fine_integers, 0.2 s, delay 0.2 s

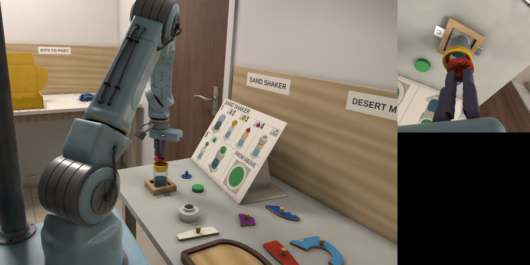R 376 363 131, 0 0 -100, -64 76 0, 10. Base. Camera -38 -578 510, 50 82 -28, 86 -50 5
37628,36291,13096,10758,-29474,-3,1038,0,0,0

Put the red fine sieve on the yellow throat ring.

37612,35874,12772,10748,-29450,34,725,0,-10,0
